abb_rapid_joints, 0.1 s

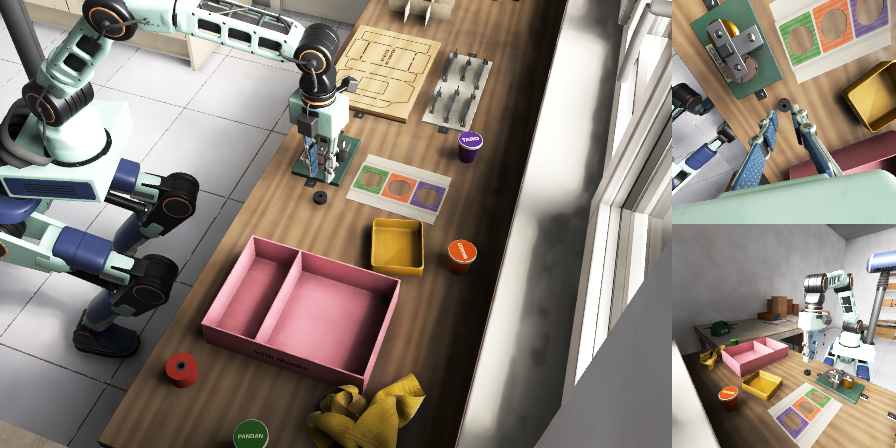R joints 25 35 17 66 -10 79 -73, 600 -145 813, 2 0 -100, 90 -44 2, 25. Torso joints 71. Base. Camera 672 -1063 1732, -3 65 -76, 100 6 2
MoveAbsJ [24.5,35.3,17.4,66.2,-9.7,78.6,-72.5], vmax, fine, tool0;
g_MoveTo 24.8;
Set_torso [71.4];
Set_base [0.0,0.0,0.0];

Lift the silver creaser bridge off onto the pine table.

MoveAbsJ [20.1,26.0,13.2,77.6,-7.0,68.6,-46.5], vmax, fine, tool0;
Set_base [-0.2,0.1,0.0];
